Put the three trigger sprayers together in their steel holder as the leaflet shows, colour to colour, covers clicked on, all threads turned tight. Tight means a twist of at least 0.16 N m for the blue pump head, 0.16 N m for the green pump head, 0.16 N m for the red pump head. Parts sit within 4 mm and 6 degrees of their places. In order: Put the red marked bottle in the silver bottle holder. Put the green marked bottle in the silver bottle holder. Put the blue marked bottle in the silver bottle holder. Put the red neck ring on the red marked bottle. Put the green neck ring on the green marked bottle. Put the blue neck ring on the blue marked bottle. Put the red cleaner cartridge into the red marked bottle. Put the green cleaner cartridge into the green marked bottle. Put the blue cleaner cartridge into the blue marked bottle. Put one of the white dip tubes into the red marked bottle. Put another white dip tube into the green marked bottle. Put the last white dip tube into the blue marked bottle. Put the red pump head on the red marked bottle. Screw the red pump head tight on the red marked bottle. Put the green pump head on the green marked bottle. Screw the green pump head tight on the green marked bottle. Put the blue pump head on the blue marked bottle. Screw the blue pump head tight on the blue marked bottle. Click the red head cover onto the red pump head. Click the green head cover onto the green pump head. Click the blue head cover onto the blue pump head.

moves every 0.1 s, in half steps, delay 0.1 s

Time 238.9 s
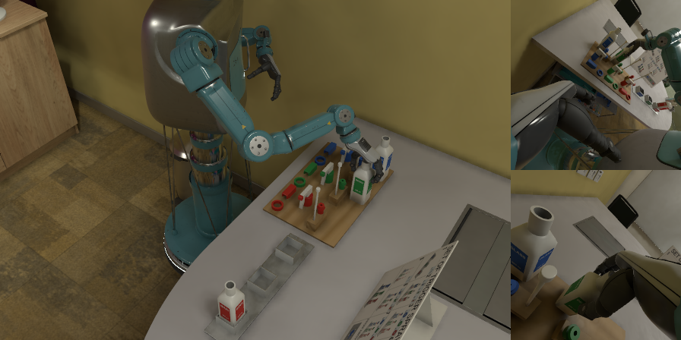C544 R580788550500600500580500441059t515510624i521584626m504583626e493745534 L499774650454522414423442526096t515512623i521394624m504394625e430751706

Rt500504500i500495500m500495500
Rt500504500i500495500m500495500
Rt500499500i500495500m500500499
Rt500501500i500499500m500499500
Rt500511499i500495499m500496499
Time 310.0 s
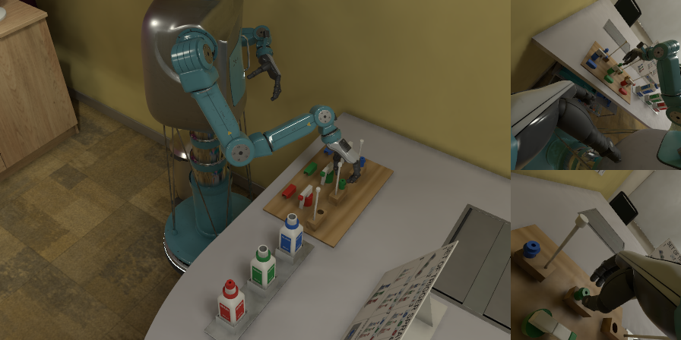C544 R565794554496600494580500441031t515524624i521570625m504570625e479758545 L499774650454522414423442526096t515512623i521394624m504394625e430751706

R498512500
R498522500
R498528502
R500526502
R500516500
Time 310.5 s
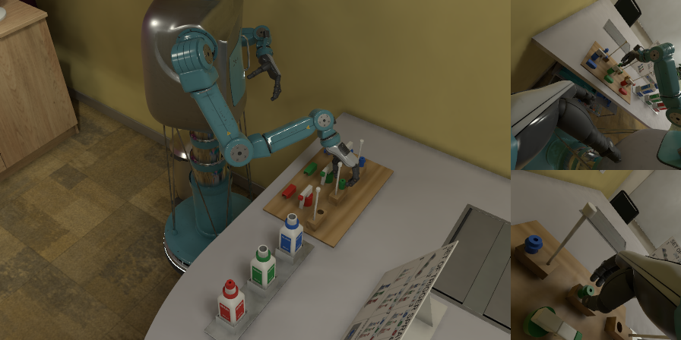C544 R564799554495600494580500440031t515524624i521570625m504570625e478758546 L499774650454522414423442526096t515512623i521394624m504394625e430751706

R500506500
hold
Rt500503500i500498500m500497500
Rt500505500i500495500m500495500
Rm500495500
Rt500504500i500495500m500494500
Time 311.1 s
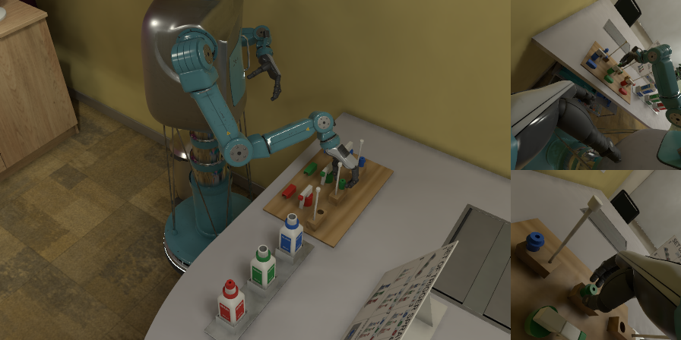C544 R564800554496600494580500441026t515526624i521568625m504567626e478759546 L499774650454522414423442526096t515512623i521394624m504394625e430751706

Rt500504500i500495500m500495500
Rt500504500i500495500m500494500
Rt500504500i500495500m500494500
Rt500499500i500495500m500499500
Rt500503499i500499499m500499499
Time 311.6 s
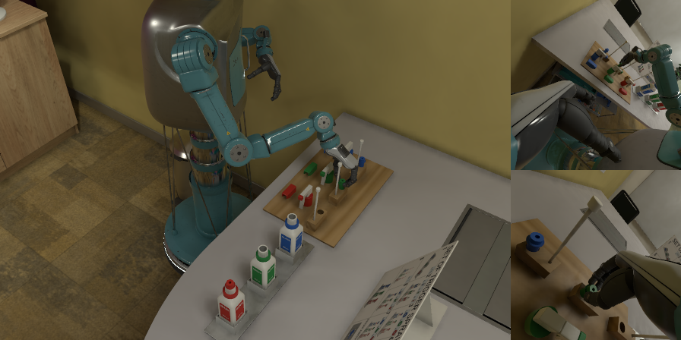C544 R565800554496600494580500441014t515531625i521560626m504559626e478759546 L499774650454522414423442526096t515512623i521394624m504394625e430751706

Rt500504499
Rt500505499i499499499m500497499
hold
hold
R500486500
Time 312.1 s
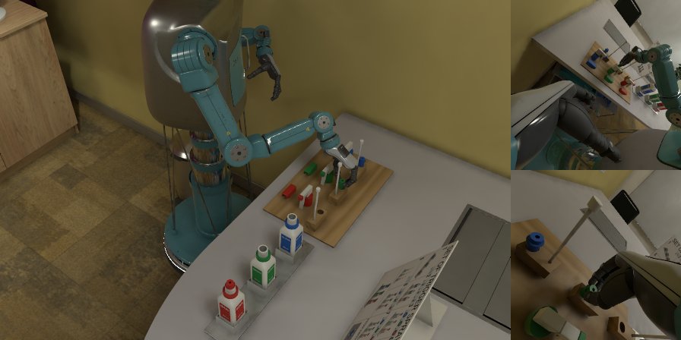C544 R564800554496600494580500441013t515532624i521560625m504559626e478759546 L499774650454522414423442526096t515512623i521394624m504394625e430751706

R500468500
R502448500
R502432500
R500412500
R500398500e533480488
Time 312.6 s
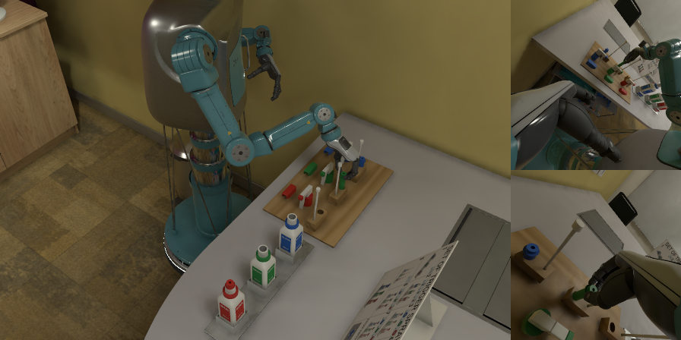C544 R565790554496600494580500440013t516532624i521560625m504559626e480758545 L499774650454522414423442526096t515512623i521394624m504394625e430751706

R500390500498500500500
R498390498
R494392491498500500500
R486396481498500498500
R469412459498498498500e511502529
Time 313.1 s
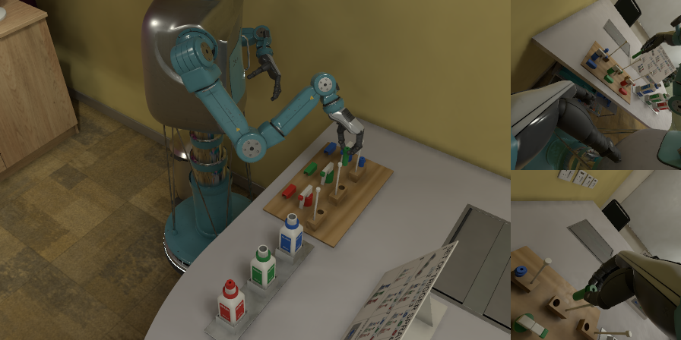C544 R564762553497600493580498441013t515532624i521560625m504559626e489752543 L499774650454522414423442526096t515512623i521394624m504394625e430751706

R451436437498498498500e487528573
R437470420496502499500e469532551
R432492413496502499500e458526498
R431500408496500499500e450520465
R431500408496500499500e442514445
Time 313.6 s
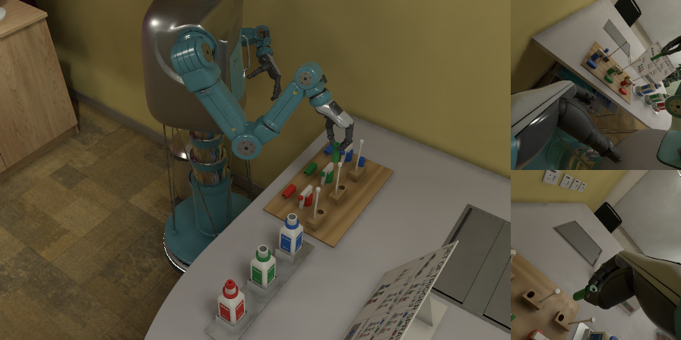C544 R551748537500600492581495441013t515532624i521560625m504559626e486756550 L499774650454522414423442526096t515512623i521394624m504394625e430751706

R432500411496502497500e438510443
R432502411496502497500
R432502411
R432500411496500497500
R432500413
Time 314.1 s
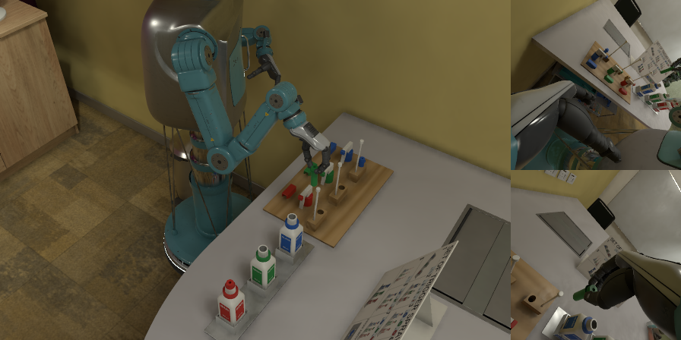C544 R533748513502599490580492441013t515532624i521560625m504559626e470759538 L499774650454522414423442526096t515512623i521394624m504394625e430751706

R432500413498500498500
R432500411498500498500t499504499
R432502411496500497500
R430500412
R430502412496500497500
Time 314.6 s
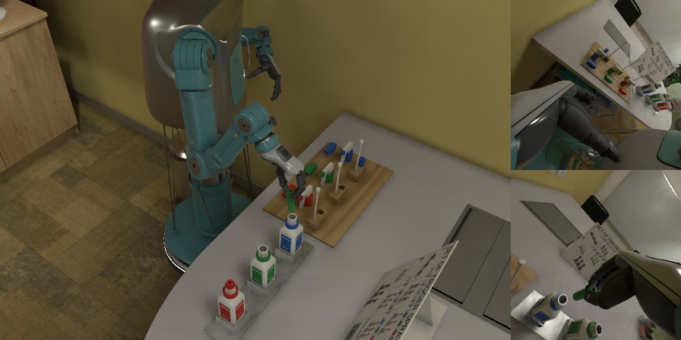C544 R515748489505599488580489442013t515532624i521559625m504559626e455759531 L499774650454522414423442526096t515512623i521394624m504394625e430751706

R434510413
R437520418
R453534438
R471544462
R487534483
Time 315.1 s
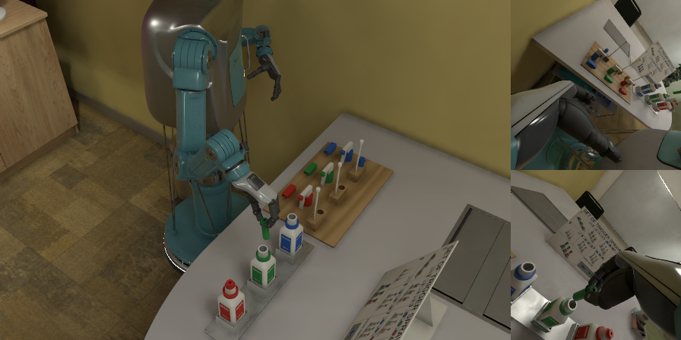C544 R498752468507599487580487442013t515532624i521559625m504559626e445757527 L499774650454522414423442526096t515512623i521394624m504394625e430751706

R496516497
hold
hold
R500500500
hold
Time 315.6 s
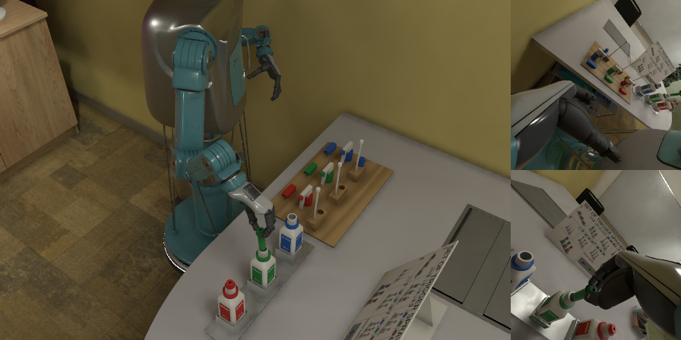C544 R497757466506599486580487442013t515532624i521559625m504559626e444758529 L499774650454522414423442526096t515512623i521394624m504394625e430751706

hold
R502506500498500498500
R502510500499500496500
R500510502
R500510500500500498500
R500512500
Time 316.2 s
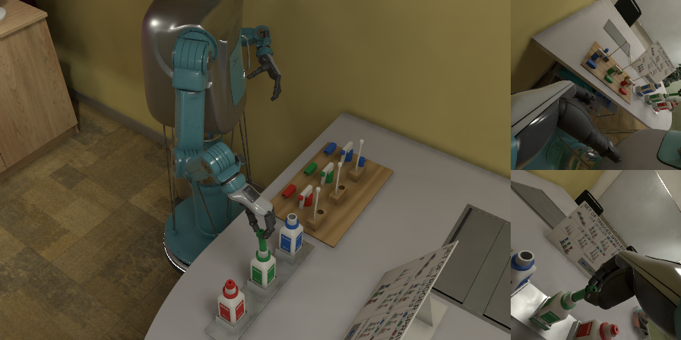C544 R497758466508599486580485442013t515532624i521559625m504559626e443759531 L499774650454522414423442526096t515512623i521394624m504394625e430751706

R498512502
R498508502
hold
hold
hold
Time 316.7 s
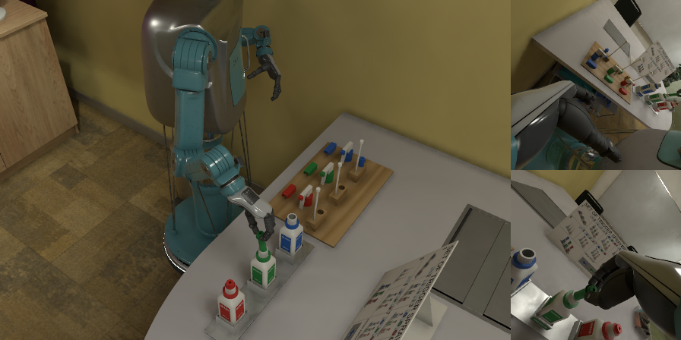C544 R497761466509599486580485442013t515532624i521559625m504559626e443760533 L499774650454522414423442526096t515512623i521394624m504394625e430751706

hold
hold
R505502497503500507500
R509504494507500514500
R512504492509500516500
R512506492509500516500e520486469
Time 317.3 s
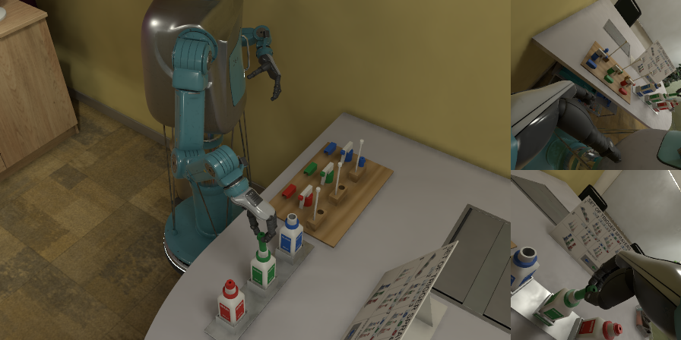C544 R498761465502599490581492442013t514532624i521559625m504559626e444758530 L499774650454522414423442526096t515512623i521394624m504394625e430751706

R507522495506500511500
R502540498
R500548502
R500544502
R500530500
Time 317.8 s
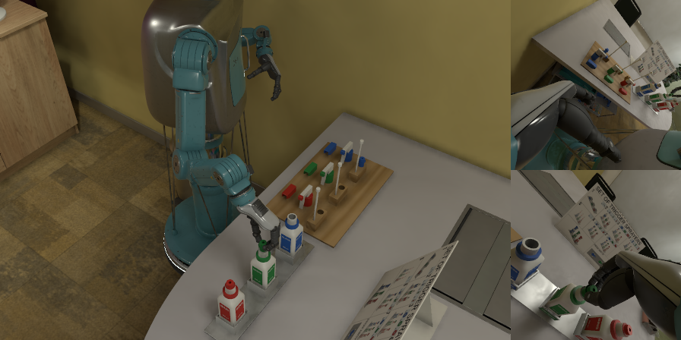C544 R499769465496600493581499441013t514532624i521559625m504559626e445758529 L499774650454522414423442526096t515512623i521394624m504394625e430751706

R500514500t501503499m500498499
R500504500t500501500m500499500
Rt500499500i500501500m500501500
Rt500499500i500502500m500502500
Rt500498500i500503500m500503500
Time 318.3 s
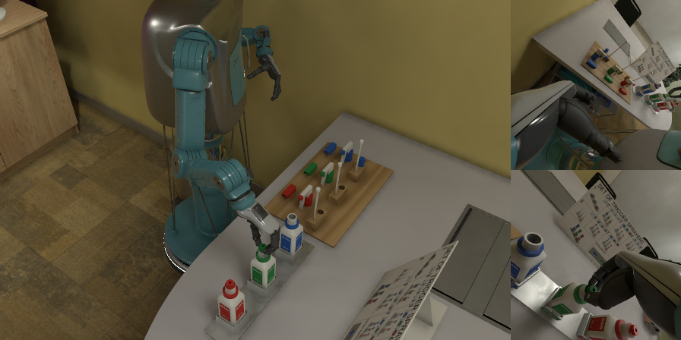C544 R499772465496600493581499441014t515531624i521560625m503559626e444759531 L499774650454522414423442526096t515512623i521394624m504394625e430751706

Rt500497500i500503500m500504500
Rt500494500i500506500m500508500
Rt500496500i500506500m500510500
Rm501509500
Rm501504500
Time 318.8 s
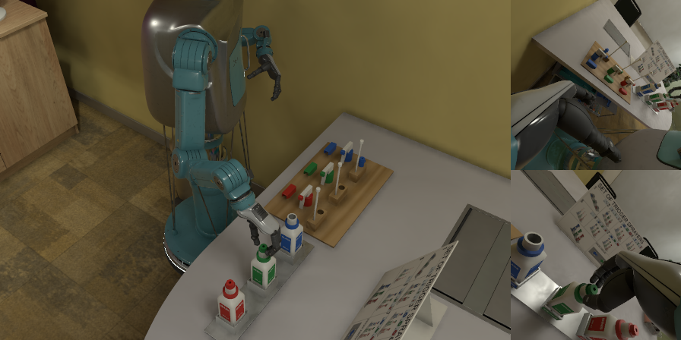C544 R498772465496600493581499441027t514526624i521567625m504569625e444759531 L499774650454522414423442526096t515512623i521394624m504394625e430751706

Rt501500500m500499500
hold
Rm500498500
hold
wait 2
R503484505
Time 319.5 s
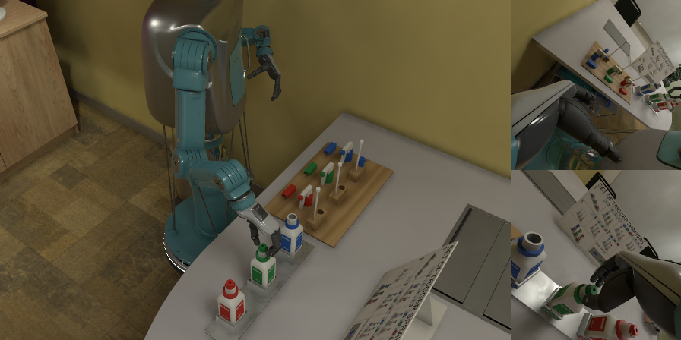C544 R499772465496600493581499441028t515525624i521568625m504569625e444759531 L499774650454522414423442526096t515512623i521394624m504394625e430751706

R511468515
R529458538
R547460562
R559472579
R562484586
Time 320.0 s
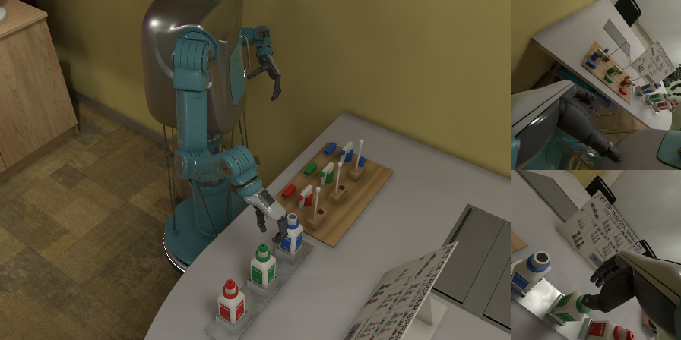C544 R504765472496600493581499441028t515525624i521568625m504569625e448759531 L499774650454522414423442526096t515512623i521394624m504394625e430751706

R564490588502500500500
R564490588
R566492587
R566492587t500498500i500502500m500501500e550506535
R566492589e549502532
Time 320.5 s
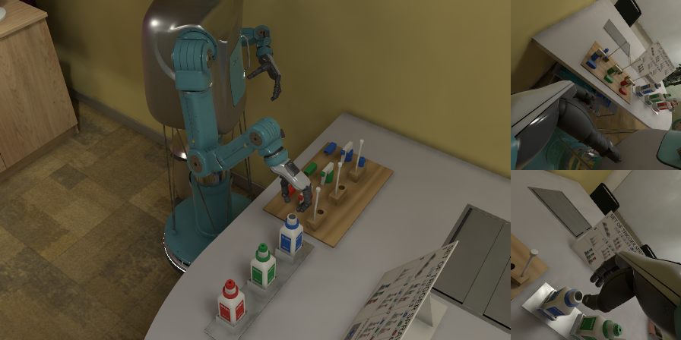C544 R521761495496600493581499441028t515525624i521568625m504569625e457761538 L499774650454522414423442526096t515512623i521394624m504394625e430751706

R564490588e538496512
R564490586e539494508
R564492586e545490507
R566492589e549488508
R564492588e552484506
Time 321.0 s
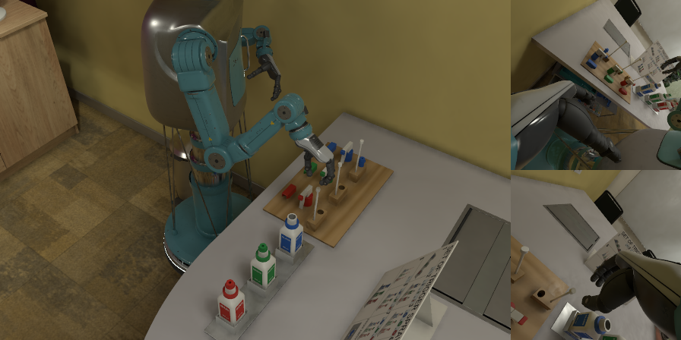C544 R539759519496600493581499441031t515524624i521570625m504570625e469760542 L499774650454522414423442526096t515512623i521394624m504394625e430751706

R564494588e554480507
R564494586e556476505
R564498586e557478520
R564502586e555480540
R564506588502500498500
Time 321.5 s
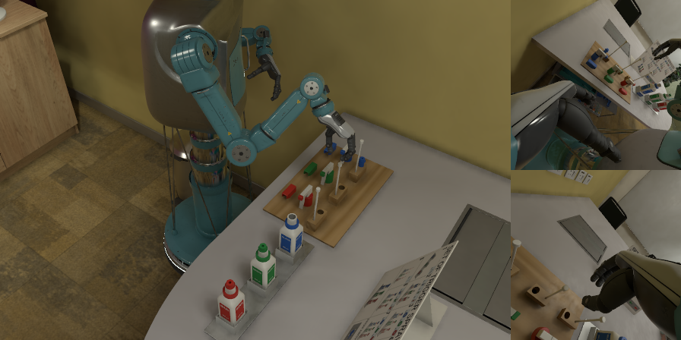C544 R556757542495600493581500441031t515524624i521570625m504570625e484755545 L499774650454522414423442526096t515512623i521394624m504394625e430751706

R564510588
R564514586
R564518586e544472544
R562528586e544464523
R558540579e543462511
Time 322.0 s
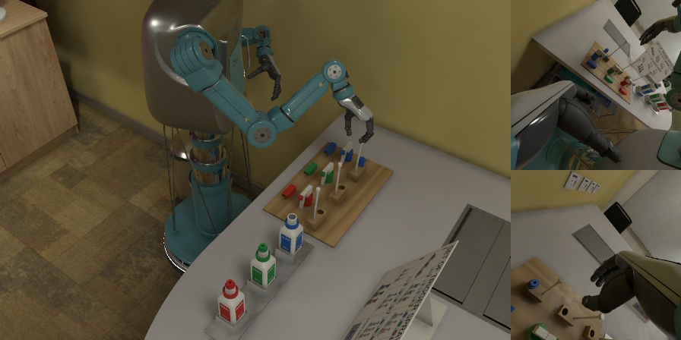C544 R573760565495600493581500441031t515523624i521570625m504570625e497749559 L499774650454522414423442526096t515512623i521394624m504394625e430751706

R547562562e533470500
R535584548e522480494
R521600527502500500500e507494495
R508604510e491508502
R502592502e485514505
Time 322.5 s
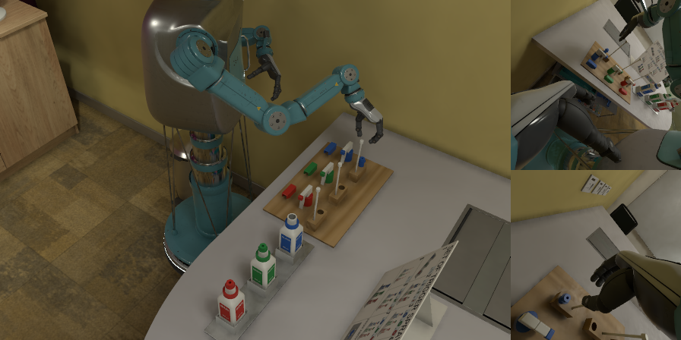C544 R585778581495600493581500441031t515523624i521570625m504570625e505742561 L499774650454522414423442526096t515512623i521394624m504394625e430751706

R498572500502500498500
R498544500
R500520500e499500494
R500506500e504496489
Re504494489
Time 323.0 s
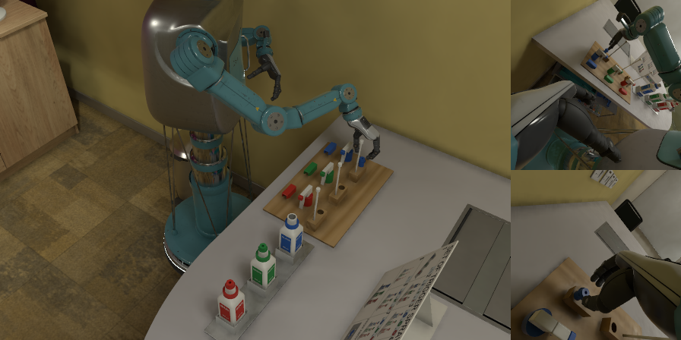C544 R585794581495600494581500441031t515523624i521570625m504570625e503744562 L499774650454522414423442526096t515512623i521394624m504394625e430751706

hold
hold
hold
hold
R500512500
R498524500
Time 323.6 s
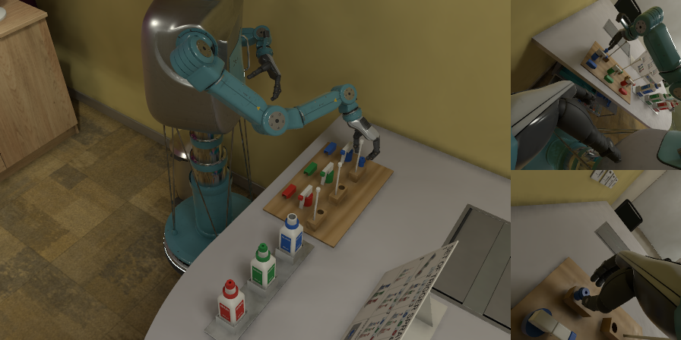C544 R585794581496600494580500441031t515523624i521570625m504570625e504743560 L499774650454522414423442526096t515512623i521394624m504394625e430751706

R498530502
R500526500
R500516500
hold
hold
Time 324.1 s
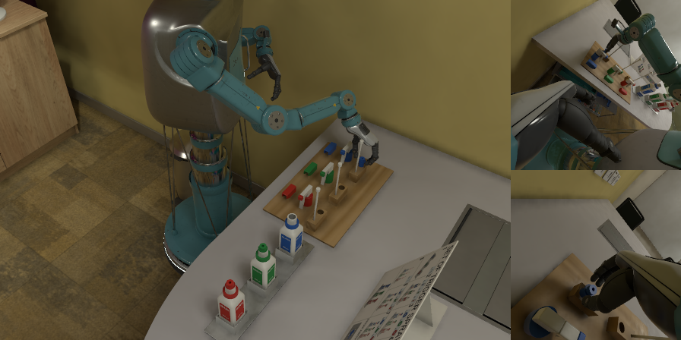C544 R584800581495600494580500441031t515523624i521570625m504570625e503744562 L499774650454522414423442526096t515512623i521394624m504394625e430751706

Rt500503500i500499500m500498500
Rt500506500i500497500m500495500
hold
Rt500505500i500497500m500495500
Rt500504500i500497500m500495500
Rt500504500i500497500m500495500
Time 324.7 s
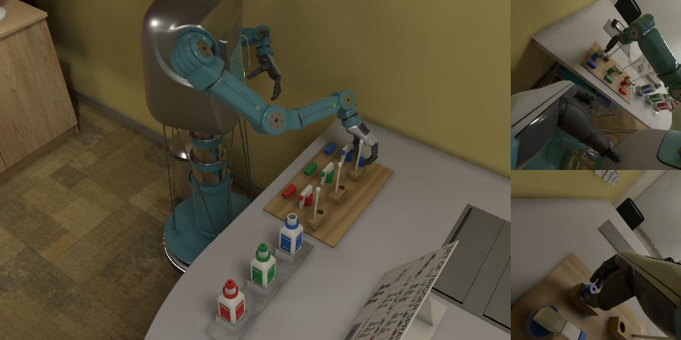C544 R584800581495600494580500441021t515529624i521567625m504564625e503744562 L499774650454522414423442526096t515512623i521394624m504394625e430751706

Rt500504500i500497500m500495500
Rt500499500i500497501m500501500
Ri500497501m500501500
Ri500495500
Rt500502500i500498500m500499500
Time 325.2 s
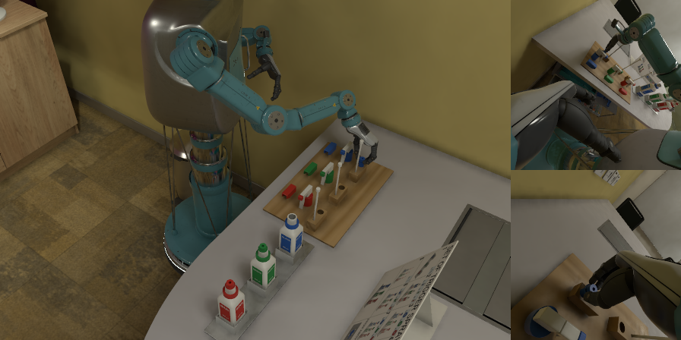C544 R585800581496600494581500441016t515531625i521562626m504562626e503744562 L499774650454522414423442526096t515512623i521394624m504394625e430751706

Rt500505499i500498499m500498499
Rt500506499
Ri500497499
Rm500498500
hold
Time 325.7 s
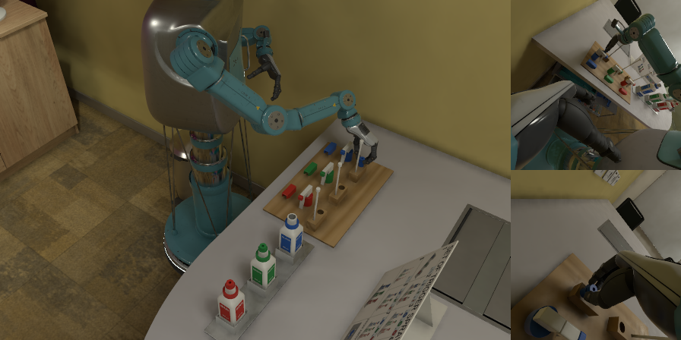C544 R584800581496600494580500441014t515532625i521561625m504561625e503744562 L499774650454522414423442526096t515512623i521394624m504394625e430751706

hold
R500486500
R500468500
R500448500
R500434500
R502414500
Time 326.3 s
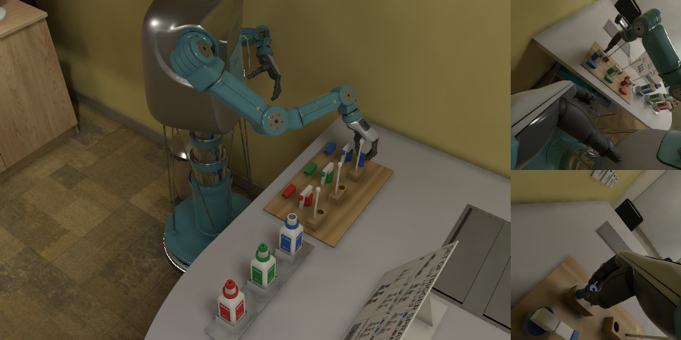C544 R584794581496600494581500441013t515532625i521560625m504561626e503743560 L499774650454522414423442526096t515512623i521394624m504394625e430751706

R502396500
R500388500500494500500e522472480
R498388498498488498500e524470474
R492388490498484498500
R484392480500482498500
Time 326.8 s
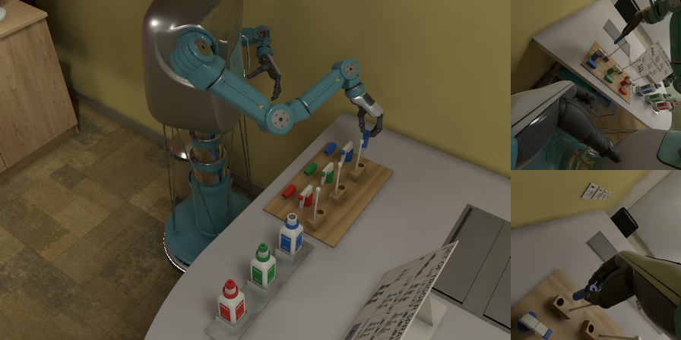C544 R585767581497600493583499444013t515532625i521560625m504561626e508738556 L499774650454522414423442526096t515512623i521394624m504394625e430751706

R469406459498482498500e504478438
R455424440498482498500t501504499m500497499e491480413
R442448423498480498500e470494404
R434466413500480498500e452506407
R430480410498480500500e437512408
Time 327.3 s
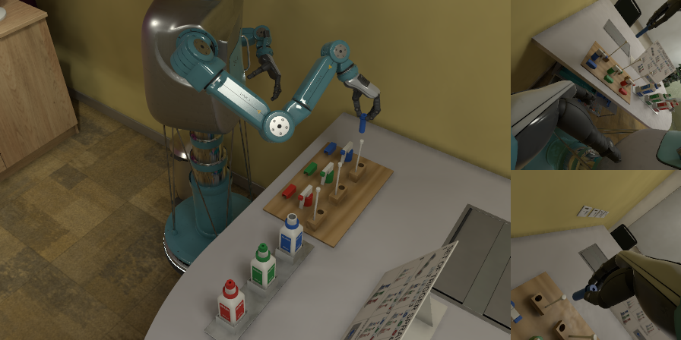C544 R575745569502600492591495459013t516532625i521560625m504560626e506734538 L499774650454522414423442526096t515512623i521394624m504394625e430751706

R430488410498482500500e425510407
R431498408498482498500
R431504407500482498500
R429508408500480498500
R429510408498480498500
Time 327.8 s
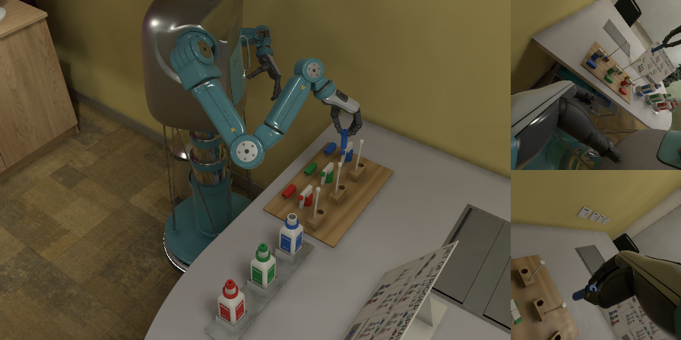C544 R557742545506600492597492476013t516532625i521560625m504560626e485736514 L499774650454522414423442526096t515512623i521394624m504394625e430751706

R431510408498482498500
R430512410498482498500e362466448
R432510415498480498500e368482475
R433510415498482498500e380498500
R434512411498482498500e394510517
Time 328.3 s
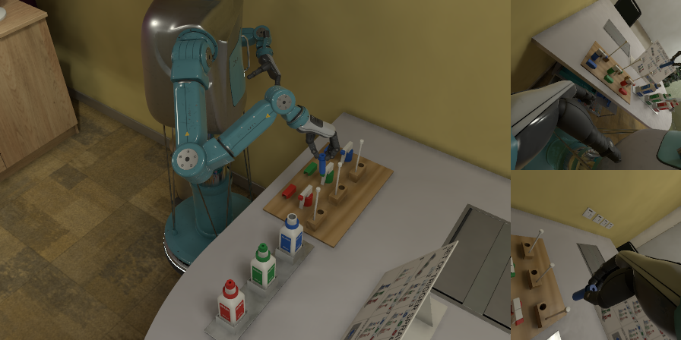C544 R538745521511599493599489494013t516532625i521560625m504560626e449730498 L499774650454522414423442526096t515512623i521394624m504394625e430751706

R433514407498484498500
R431520407498488498500
R434528413498492500500
R450540435
R469548459
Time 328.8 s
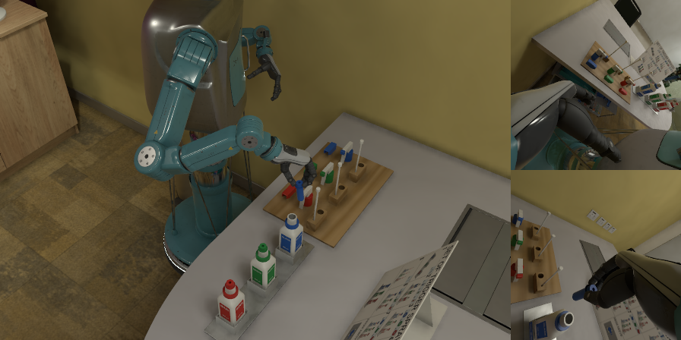C544 R521749498514599494599486508013t516533625i521560625m504560626e426734506 L499774650454522414423442526096t515512623i521394624m504394625e430751706

R486538479
R495520493
R498506500500500500500
R500502500
Rt499504499
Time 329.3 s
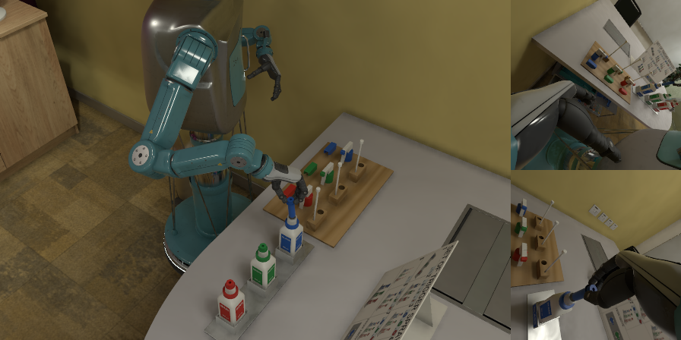C544 R516757492514599494599487508013t516533625i521560625m504560626e422737510 L499774650454522414423442526096t515512623i521394624m504394625e430751706

hold
hold
R500504502500500498500
R498508502501500496500
R498510502501500496500
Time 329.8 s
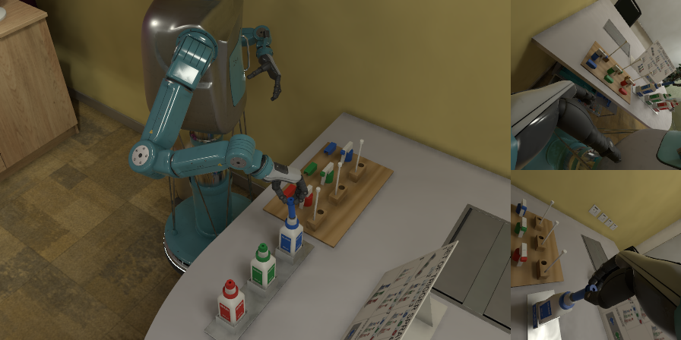C544 R517757492515599494599486508013t515533625i521560625m504560626e422737510 L499774650454522414423442526096t515512623i521394624m504394625e430751706

R500510500
R500512500
R498512500
R498508500
hold
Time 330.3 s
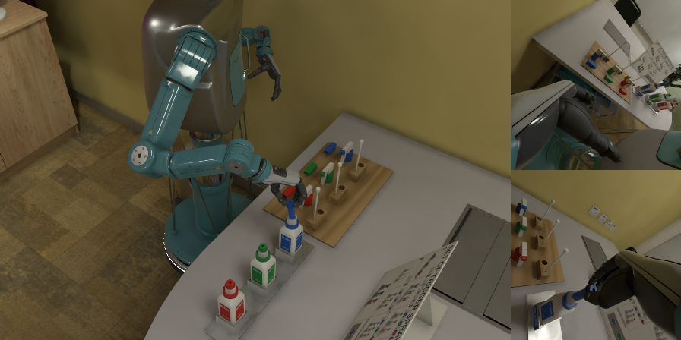C544 R516760493516598494598484508013t515533625i521560625m504560626e421739512 L499774650454522414423442526096t515512623i521394624m504394625e430751706

hold
R500500500
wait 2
R504502501501500506500
R510504500500500512500
R512504500498500518500
